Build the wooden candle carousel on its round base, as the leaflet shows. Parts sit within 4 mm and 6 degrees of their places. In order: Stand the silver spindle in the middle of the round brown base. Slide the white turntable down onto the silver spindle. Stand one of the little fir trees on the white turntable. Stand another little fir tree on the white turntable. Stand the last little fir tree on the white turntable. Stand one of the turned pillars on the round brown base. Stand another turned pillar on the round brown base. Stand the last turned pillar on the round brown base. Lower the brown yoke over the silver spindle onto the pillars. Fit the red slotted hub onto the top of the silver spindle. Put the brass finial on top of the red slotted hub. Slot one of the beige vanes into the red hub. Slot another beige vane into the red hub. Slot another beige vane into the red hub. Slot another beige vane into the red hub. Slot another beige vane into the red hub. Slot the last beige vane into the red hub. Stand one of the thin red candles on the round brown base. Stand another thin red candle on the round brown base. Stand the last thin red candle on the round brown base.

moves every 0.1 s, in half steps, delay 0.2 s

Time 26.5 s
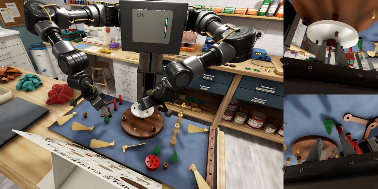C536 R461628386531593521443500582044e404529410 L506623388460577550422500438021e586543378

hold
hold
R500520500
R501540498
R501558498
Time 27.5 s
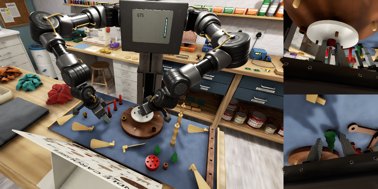C536 R461642385531593522443500582044e407540408 L506628388459577550422499437021e586545378

hold
R502502501500500500474
hold
hold
hold
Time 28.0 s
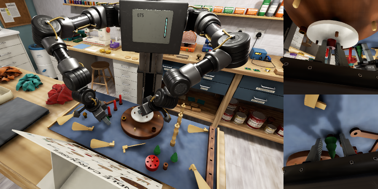C536 R461644385531593521443500582043e407541408 L506628388459577550422499437021e586545378

hold
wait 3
L500502500501500498515
hold
L500502500500500500500
hold
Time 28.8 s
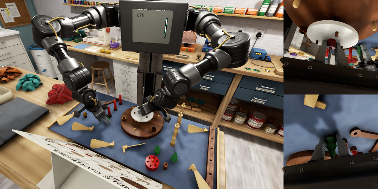C536 R461644385531593521443500582027e407541408 L506628388460577550422500437030e585545378

R500492500 L504498495
R501474498 L512490488
R518456494500496500500 L517480479
R545444491500490500500e529448482 L522474474
R574438488500482500500 L519462471
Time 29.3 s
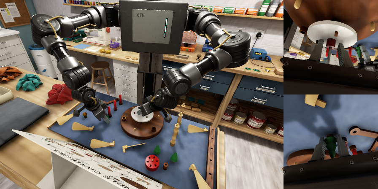C536 R461640385531593521443500582027e407538408 L507626386460577550422500437036e587543378

R592438486502478501500 L512444472
R603444491502478501500 L503442456499496497500
R607450497500478500500 L499456424497488492500
R598464508501484498500 L500484396493478486500
R582482517 L503510384491470481500
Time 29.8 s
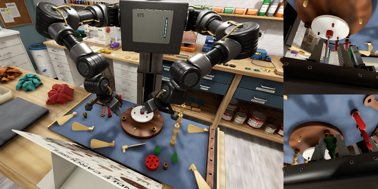C536 R483625383526593527430500571027e426527399 L510614376460578549423500436036e586533378

R559502520 L519528382489462480508
R527514513 L542536390489458480500
R507516503 L569538403488456482500
L586534419487456484500e550498499
L595534433488460486500
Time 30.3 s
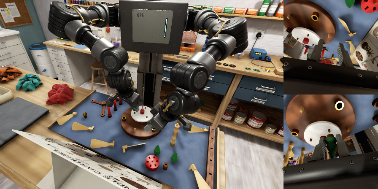C536 R498622386526592528426500568027e434529397 L516617348461587530447505415044e579534378

L590534446489466489500
L571534460492474492500
L546532474493482495500
L523524486
hold
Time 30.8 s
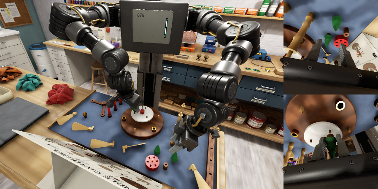C536 R498623386526592528426500568027e434529397 L538626333464592511475502403044e592538378

R499502502
L499502502
hold
hold
R500506500
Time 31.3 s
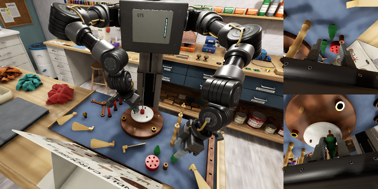C536 R498623386526592528426500568027e434529397 L540628332464593509477500403044e593538378

R498510499e506488500
R498512499e506492500
R500510500e500498500
R500512500
R500512500
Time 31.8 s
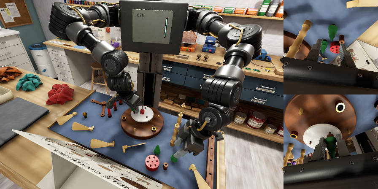C536 R498625386526592528426500568027e434529396 L540628332464593509477500403044e593538378

R500512500
R500512500
R500512500
R500510500
hold
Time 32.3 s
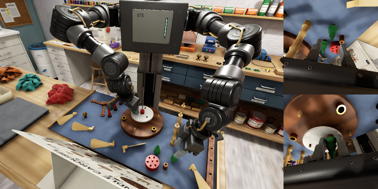C536 R498627386526592528426500568027e435531396 L540628332464593509477500403044e593538378

R500504500
hold
hold
hold
L500520500
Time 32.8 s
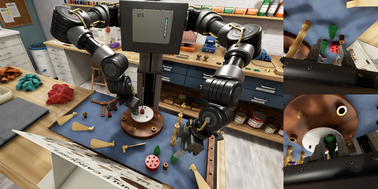C536 R498628386526592528426500568027e435532396 L540628332464593509477500403044e593538378

L500540500
L500560500499498502500
L499566497
L500560500
L500546500
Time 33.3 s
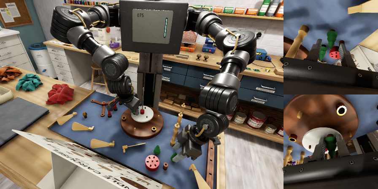C536 R498628386526592528426500568027e435532396 L540638332463593509478500402044e590546379

L500526500
hold
L500502500
L500502500500500500474
hold
hold
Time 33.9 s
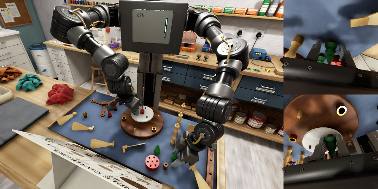C536 R498628386526592528426500568027e435532396 L540644332463593508478500402044e588551379

hold
hold
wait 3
R500502500499500502516
hold
hold
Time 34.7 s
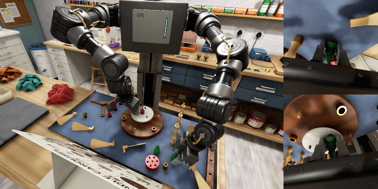C536 R498628386526592528426500568027e435532396 L539644332463593508478500402028e588551379

hold
R500488500 L502492501
R500466500 L504472500
R500440500 L509442499
R499424502 L515414500
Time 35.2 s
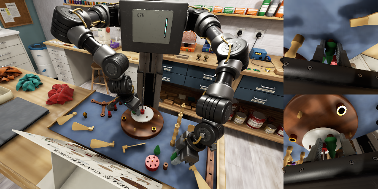C536 R498626386525593528426500568043e435529396 L540643332463593508478500402028e590549379

R483424504 L494404510500504500500
R454446507497498501500 L454418528501512498500
R421468508e436454530 L415446547501522498500e460442496
R393478512497500503500 L396476563501530498500e442460498
R380480517496500505500 L401494582501534498500e451478497
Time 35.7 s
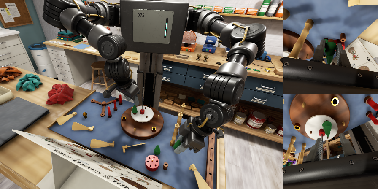C536 R492610387524593527426500567043e425517401 L536622335464593510473500404028e592534378

R380482522496500505500 L423500602500536500500
R389486521496500505500 L451500618500536500500
R398490520496500505500 L477500627502534501500
R417500517496500505500 L487502620501530503500
R440510510 L484508602503524503500e509492499
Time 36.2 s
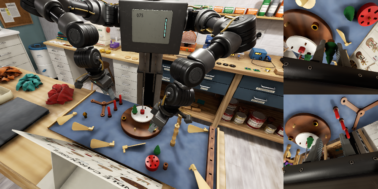C536 R462605391522595523426501567043e403511413 L515620360470593520445500417028e586531378

R466514503 L484514569504514502500
R487510499 L491518531502506501500
L498516506
L502510501500500500500
L502504501
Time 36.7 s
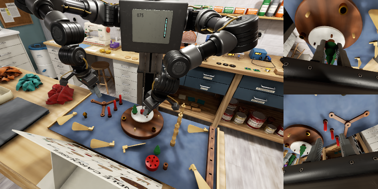C536 R451606393520596521426501567043e398511417 L512622379472593525433500426028e586532378

R499502502
hold
hold
hold
hold
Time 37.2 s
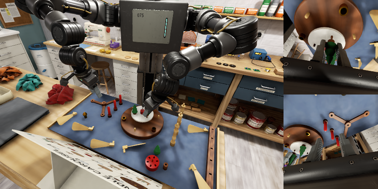C536 R451606393520596521426500567043e398511417 L512623379472593525433500426028e586532378

L501502498
hold
hold
hold
L500504500
L500508500
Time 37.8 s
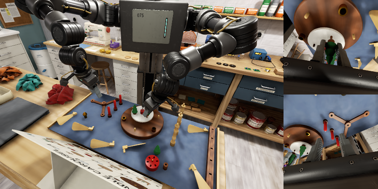C536 R451606393520596522426500567043e398511417 L512623378472593525433500425028e586532378

L500510500
L500512500
L500512500
L502512501
L502510501
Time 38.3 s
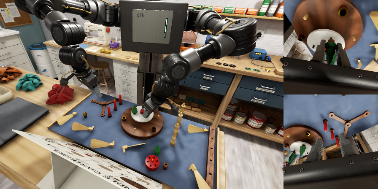C536 R451606393520596522426500567043e398511417 L512625379472593525433500425028e585534378

L500512500
L500512500
L500512500
L500510500
hold
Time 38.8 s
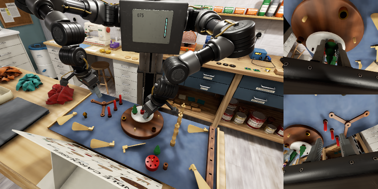C536 R451606393520596522426500567043e398511417 L512627378472593525433500425028e585535378

hold
L502502501500500500516
hold
hold
hold
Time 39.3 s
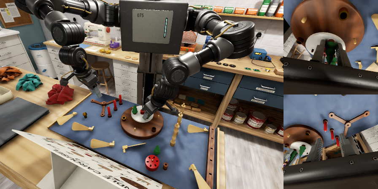C536 R451606393520596522426500567043e398511417 L512628379472593525433500425043e585536378

L500498500
L498478499
L498452499
L500430500
L502424494498502499500
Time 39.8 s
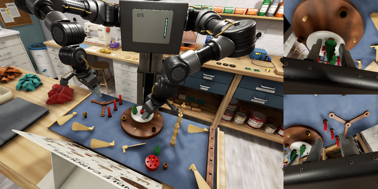C536 R451606393520596522426500567043e398511417 L512623378472593525433500425044e586532378

L517458470488514497500
L530498443474528494500e487454505
L531526420465540490500e465462505
L525532409459546485500
L520534406458550482500
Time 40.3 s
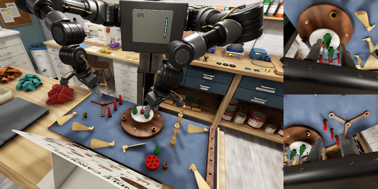C536 R451606393520596522426500567043e398511417 L517615368479597515421492439044e584521379

L516534409458552480500
L515536411462550478500e444510505
L516538416466544477500e448520504
L514540436475534481500e464526502
L508534460484522487500e480528500
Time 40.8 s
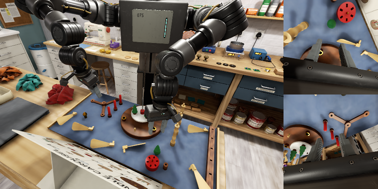C536 R451606393520596521426500567043e398511417 L522624345497599486402495481044e570523380

L504522480492510492500e494520500
hold
L500502500498500499500
hold
hold
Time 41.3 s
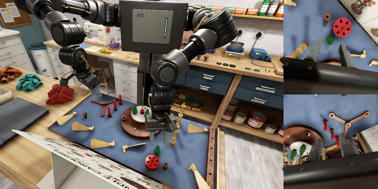C536 R451606393520596522426500567043e398511417 L523628339502598479400500492044e567528380

hold
L500520500
L500540500
Re499496502 L500558500e501546498
Re504486502 L500566500e503554499
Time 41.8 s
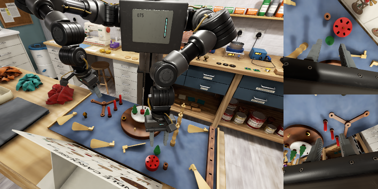C536 R451606393520596521426500567043e398511417 L523632340502598479400500491044e566531380

L502562501
L500544500
L500524500
hold
hold
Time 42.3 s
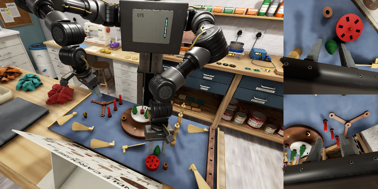C536 R451606393520596522426500567043e399510417 L523644339502598479400500491044e565542380

L500502500502500501474
hold
hold
hold
hold
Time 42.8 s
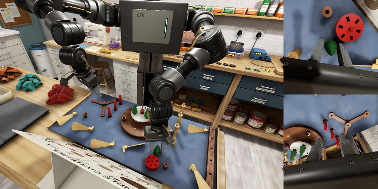C536 R451606393520596522426500567043e399510417 L523644339502598480400500491028e565542380

hold
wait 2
L499482502
L496460505
L481436520
L462422538500500500500
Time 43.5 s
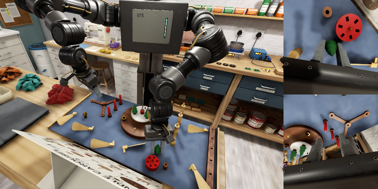C536 R451606392520596522426500567043e399510417 L523640340502598480400500491028e566539380

L448412552
L442408562
L442408567e467424517
L446408568e467420521
L457406573e476420522
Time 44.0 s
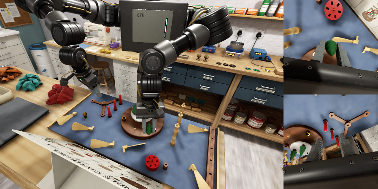C536 R451606393520596522426500567043e399510417 L510617353501598479400500492028e561522382

L470406576e486418524
L488406580500498500500e496402531
L504406584e510398534
L518408586e521400537
L529418586e525400543
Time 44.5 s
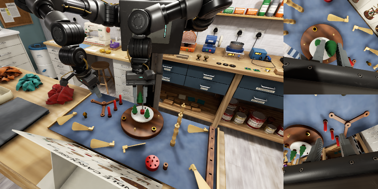C536 R451606393520596522426500567043e399510417 L504592373501598478400499491028e558500388

L534448590e522422535
L533490587e514460519
L523552559
L511602526
L501630507
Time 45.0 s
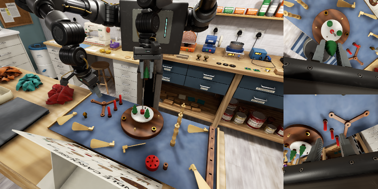C536 R451606393520596521426500567043e399510417 L511584394501598478400499491028e561488394

L498632499
L500622500
L501610503
L501586503
L502558501
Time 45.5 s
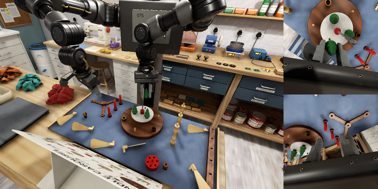C536 R451606393520596522426500567043e399510417 L511616395502598479400500491028e553513386

L500530500
hold
L500502500
hold
hold
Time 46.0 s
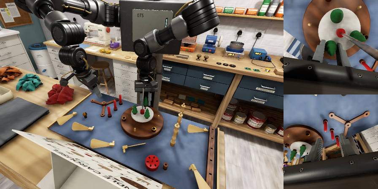C536 R451606393520596522426500567043e399510417 L511623395502598479400500491028e552520385

L500504500
L500510500
L500512500
L500514500
L500514500
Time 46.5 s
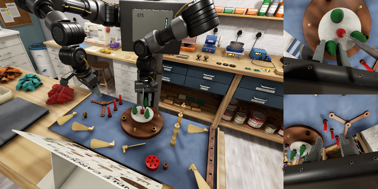C536 R451606393520596522426500567043e399510417 L511624395502598479400500491028e552521385

L500514500
L500512500
L500514500
L500512500
hold
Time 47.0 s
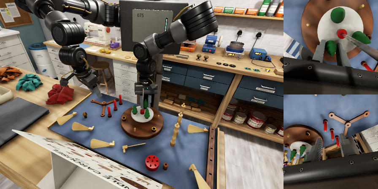C536 R451606393520596522426500567043e399510417 L511627394502598479400500491028e551524385

hold
hold
L502504501500500500516
hold
hold
